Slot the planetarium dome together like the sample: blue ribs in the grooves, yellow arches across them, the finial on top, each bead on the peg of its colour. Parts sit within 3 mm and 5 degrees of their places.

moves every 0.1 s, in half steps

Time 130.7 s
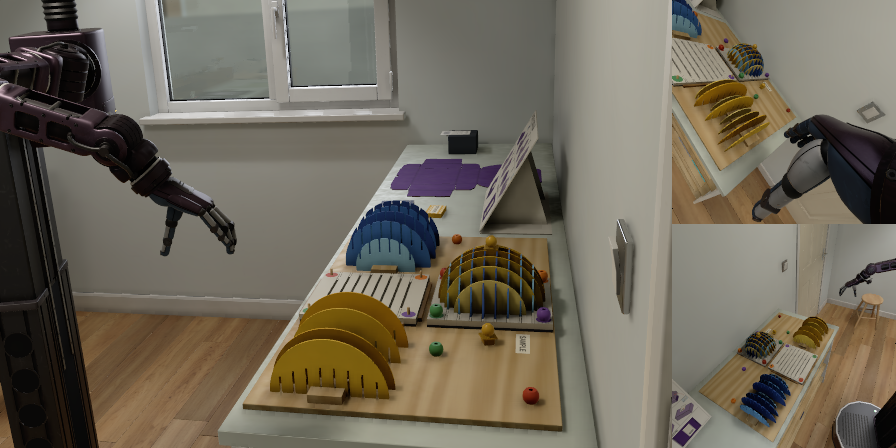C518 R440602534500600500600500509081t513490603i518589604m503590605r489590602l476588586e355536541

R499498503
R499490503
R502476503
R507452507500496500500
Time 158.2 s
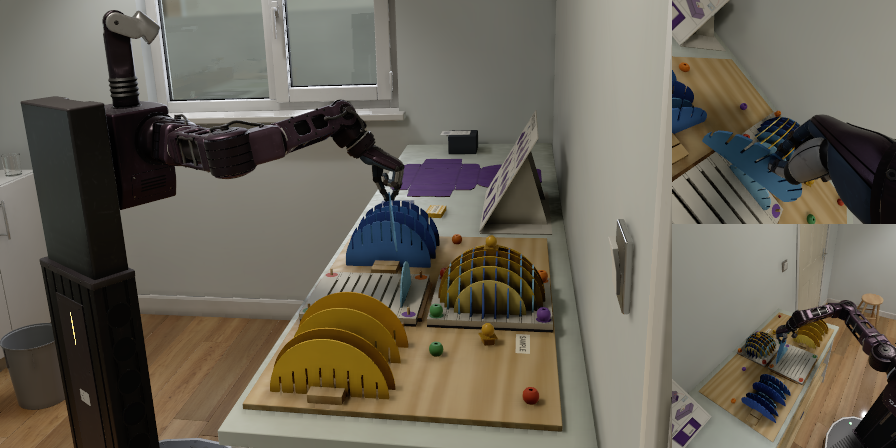C518 R520621650502600495600497492000t518533604i518544604m505533554r492532549l482532546e444583613

R491574417497538499500e466488481
R494584451499522498500
R497580478500510500500
R499560496498504501500
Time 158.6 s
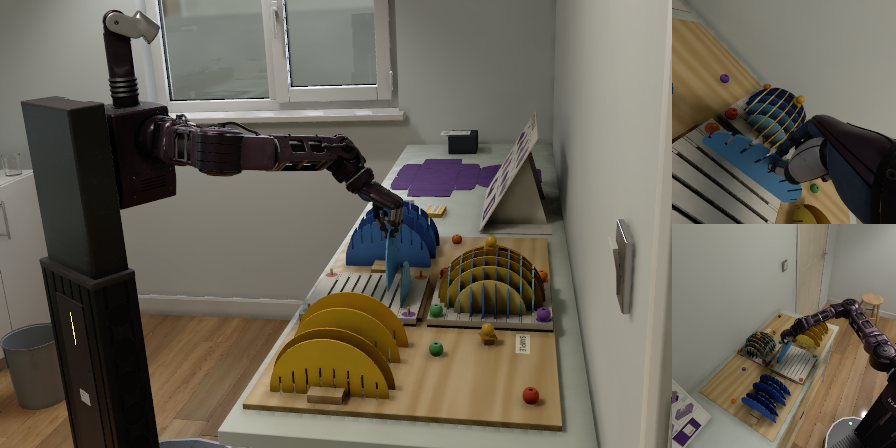C518 R519638641502600494598497478000t518533604i518544604m505533554r492532549l482532546e439581611

R498536501
R499516503
hold
hold
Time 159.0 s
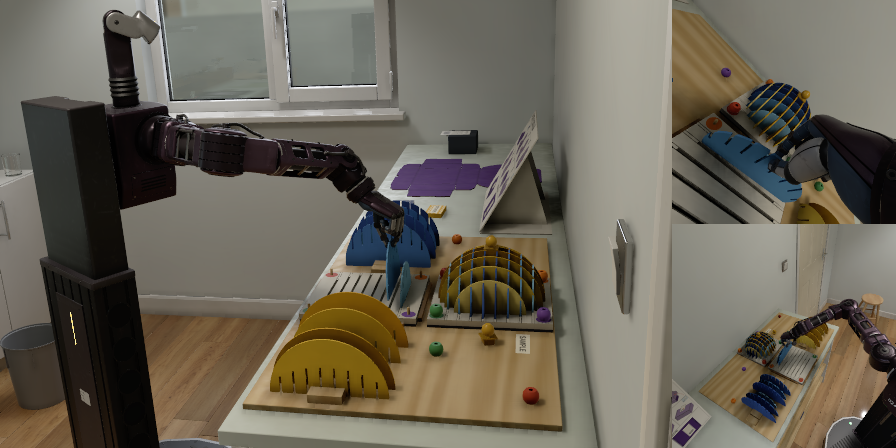C518 R519642641501600493597497478000t518533604i518544604m505533554r492532549l482532546e440582611

hold
hold
hold
hold
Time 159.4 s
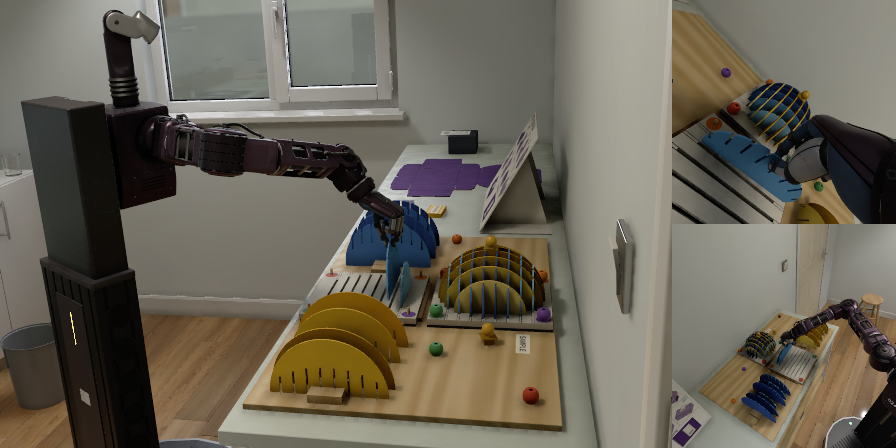C518 R519642641501600493597497478000t518533604i518544604m505533554r492532549l482532546e441582611

hold
hold
R501500504
hold
hold
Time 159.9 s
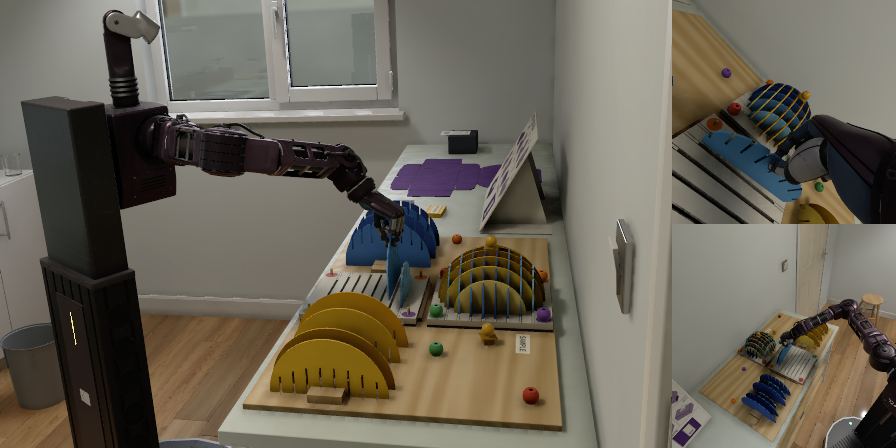C518 R519642641501600493597497478000t518533604i518544604m505533554r492532549l482532546e441582612

hold
hold
hold
hold
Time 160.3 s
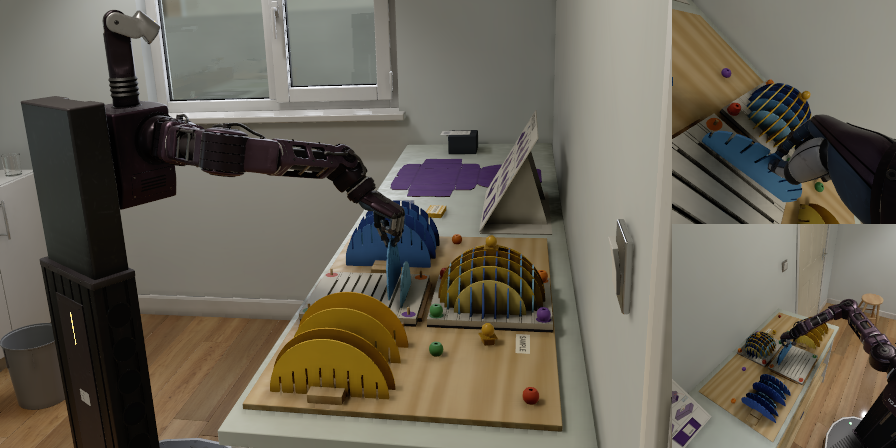C518 R519642641501600493597497478000t518533604i518544604m505533554r492532549l482532546e441582612

R499502503
R501506502501502504500
R504508502502502506500
R504510502502502506500
